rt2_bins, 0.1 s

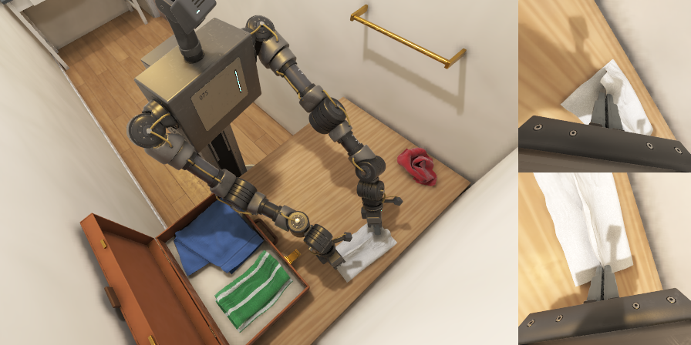R 709 -104 812, 39 11 -91, 89 -30 35, 2. L 759 92 813, 47 -21 -86, 38 -83 41, 2. Base. Camera 749 -359 1927, -41 28 -87, 74 66 -14

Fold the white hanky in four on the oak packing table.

0 127 128 130 128 128 128 253 128 129 131 128 128 128 255 128 128 128
